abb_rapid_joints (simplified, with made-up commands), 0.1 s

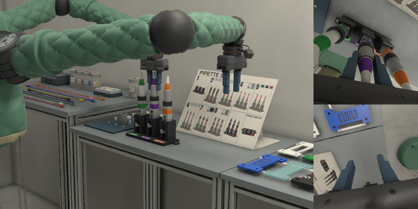R joints 123 70 -122 101 -80 87 -67, 731 -547 274, 0 0 -100, -100 -7 0, 46. L joints 109 16 -111 95 107 -73 -88, 756 -103 220, 0 0 -100, 30 -95 0, 29. Torso joints 708. Camera -619 -1731 591, 64 74 -20, 76 -65 0
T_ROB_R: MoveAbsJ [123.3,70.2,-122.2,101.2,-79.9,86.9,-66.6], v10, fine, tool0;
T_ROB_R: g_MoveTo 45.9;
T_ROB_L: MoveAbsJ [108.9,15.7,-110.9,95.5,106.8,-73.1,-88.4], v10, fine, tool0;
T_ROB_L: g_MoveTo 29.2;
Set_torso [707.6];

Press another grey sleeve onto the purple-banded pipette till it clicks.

T_ROB_L: MoveAbsJ [108.5,15.7,-111.0,95.6,106.3,-72.8,-88.2], v40, fine, tool0;
T_ROB_L: g_MoveTo 0.0;
